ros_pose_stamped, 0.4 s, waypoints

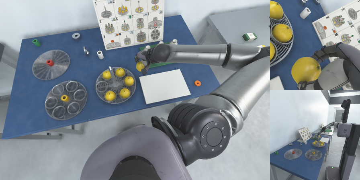R 429 -208 115, 1 0 -100, 97 23 1, 46, tips 13 9 104, 20 68 105, 6 68 105, -9 36 47. Base. Head -24 67. Camera 103 -26 644, 36 -16 -92, -41 -91 0
pose: {position: {x: 0.4289, y: -0.2077, z: 0.1150}, orientation: {x: 0.621, y: 0.784, z: 0.003, w: 0.001}}
gripper: {position: 0.0460}
thumb: {thumb_x: 0.0125, thumb_y: 0.0093, thumb_z: 0.1044}
index: {index_x: 0.0196, index_y: 0.0680, index_z: 0.1051}
middle: {middle_x: 0.0056, middle_y: 0.0678, middle_z: 0.1050}
ring: {ring_x: -0.0090, ring_y: 0.0357, ring_z: 0.0466}
base: {forward: 0.0000, left: 0.0000, turn_left: 0.000}
head: {pan: -0.418, tilt: 1.171}

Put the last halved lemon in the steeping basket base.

pose: {position: {x: 0.4289, y: -0.2072, z: 0.1155}, orientation: {x: 0.620, y: 0.785, z: 0.003, w: 0.001}}
gripper: {position: 0.0313}
thumb: {thumb_x: 0.0136, thumb_y: 0.0224, thumb_z: 0.1026}
index: {index_x: 0.0191, index_y: 0.0622, index_z: 0.1046}
middle: {middle_x: 0.0055, middle_y: 0.0612, middle_z: 0.1035}
ring: {ring_x: -0.0086, ring_y: 0.0353, ring_z: 0.0470}
base: {forward: -0.0167, left: -0.0486, turn_left: 0.212}
